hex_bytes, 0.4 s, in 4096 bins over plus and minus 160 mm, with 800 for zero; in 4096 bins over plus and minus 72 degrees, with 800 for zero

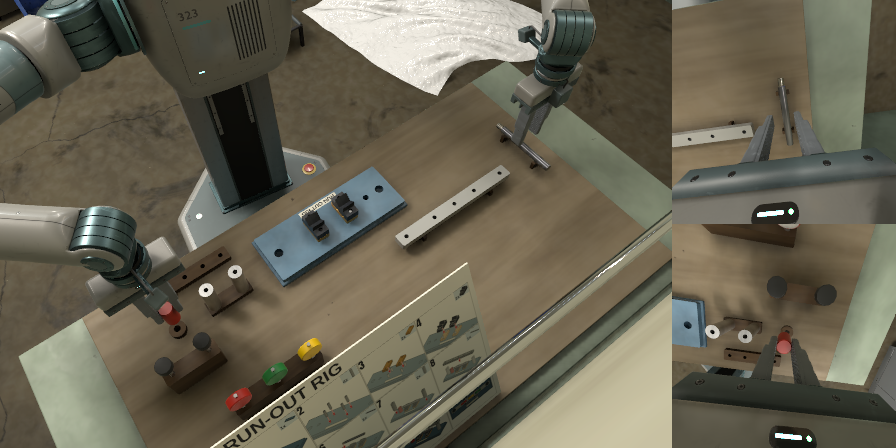R -323 868 336, 1 100 0, -81 1 -59, 26. L 367 898 730, 0 100 0, 81 0 58, 38. Base. Camera 977, -3 87 50, 100 4 0

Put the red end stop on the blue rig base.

7E546A5DC800800800DEC800800800800800800B43800800800
